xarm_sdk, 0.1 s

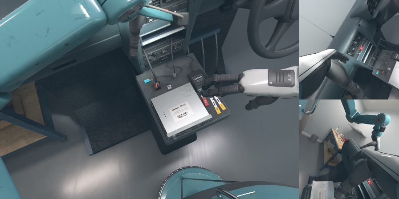R 323 23 373, 10 36 -93, 24 90 38, 96, tips 15 -12 123, 21 106 124, 4 106 125. L 475 227 447, 0 12 -99, -100 1 0, 96, tips 15 12 123, 21 -106 124, 4 -106 125. Base. Camera 159 179 804, 38 5 -93, -4 -100 -7
right.set_servo_cartesian([323.3, 23.0, 372.9, 157.9, 0.2, 165.0])
right.set_gripper_position(850)
right.move_thumb(15.0, -12.0, 123.1)
right.move_index(21.2, 105.7, 124.2)
right.move_middle(4.0, 106.2, 125.3)
left.set_servo_cartesian([475.5, 227.5, 447.4, -180.0, 6.9, -90.7])
left.set_gripper_position(850)
left.move_thumb(15.2, 12.0, 123.1)
left.move_index(21.2, -105.7, 124.2)
left.move_middle(4.1, -106.2, 125.3)
base.move(0.0, 0.0, 0.0)

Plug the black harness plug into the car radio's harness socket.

right.set_servo_cartesian([323.3, 23.0, 362.9, 157.8, 0.2, 165.0])
right.move_thumb(15.0, -11.9, 123.1)
right.move_index(21.2, 105.6, 124.3)
right.move_middle(4.0, 106.1, 125.3)
left.set_servo_cartesian([475.5, 227.5, 437.4, -180.0, 6.9, -90.7])
left.move_thumb(15.1, 11.9, 123.1)
left.move_index(21.2, -105.6, 124.3)
left.move_middle(4.1, -106.1, 125.3)
base.move(0.1, 0.3, 0.0)
